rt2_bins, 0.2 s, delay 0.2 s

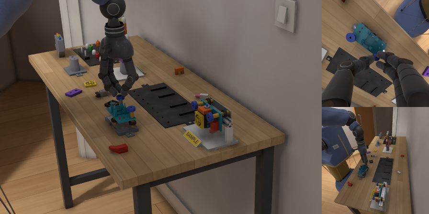R 619 -126 105, 0 0 -100, -74 67 0, 4, tips 0 -14 177, 15 13 178, -15 13 178. Base. Camera 449 -1667 759, 17 89 -42, 98 -21 -5

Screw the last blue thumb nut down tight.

0 128 130 128 129 129 202 248 128 128 128 128 128 128 128 128 128 128 128 128
